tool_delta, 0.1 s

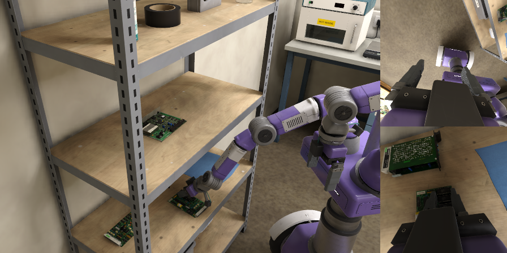R -17 1138 1220, -55 71 44, 62 0 78, 35. L 382 640 765, 0 100 0, -18 0 98, 94. Camera 1687, 1 53 85, 100 -1 0

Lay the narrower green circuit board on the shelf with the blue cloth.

R496499503500500500465 L500500500
